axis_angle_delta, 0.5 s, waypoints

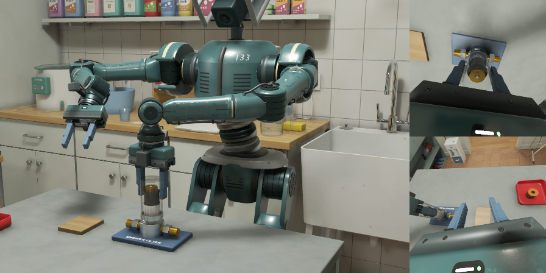R 537 -246 230, 74 21 -64, 26 -96 -1, 50. L 532 -9 125, 0 0 -100, 4 100 0, 56. Base. Camera 1613 687 528, -87 -44 -20, -45 89 0

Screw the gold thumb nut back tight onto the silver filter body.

right position: 0.1 -0.1 -0.1; rotation: 0.23 0.97 -0.03 0.1
left position: 0.3 -0.2 -0.3; rotation: 0.01 0.01 -1.00 63.3; gripper: 4.6
base: 0.0 0.0 0.0
